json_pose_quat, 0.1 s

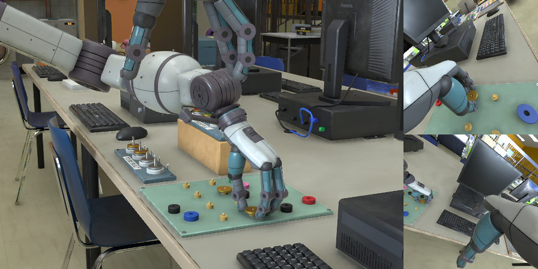R 585 -420 342, 0 0 -100, 100 0 0, 119, tips 21 -14 152, 30 130 154, 6 130 155. L 779 -112 21, 0 0 -100, -65 76 0, 29, tips 21 -32 153, 34 -81 155, 9 -80 155. Base. Camera 459 -1159 428, 19 95 -23, 98 -20 1
{"right": {"position": [0.585, -0.420, 0.342], "rotation": [0.000, -0.707, -0.707, 0.000], "gripper": 0.119, "thumb": [0.021, -0.014, 0.152], "index": [0.030, 0.130, 0.154], "middle": [0.006, 0.130, 0.155]}, "left": {"position": [0.779, -0.112, 0.021], "rotation": [0.002, -0.343, 0.939, 0.002], "gripper": 0.029, "thumb": [0.021, -0.032, 0.153], "index": [0.034, -0.081, 0.155], "middle": [0.009, -0.080, 0.155]}, "base": [0.000, 0.000, 0.000]}

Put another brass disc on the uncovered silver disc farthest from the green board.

{"left": {"position": [0.779, -0.111, 0.020], "gripper": 0.013, "thumb": [0.022, -0.041, 0.152], "index": [0.034, -0.076, 0.154], "middle": [0.009, -0.078, 0.154]}}
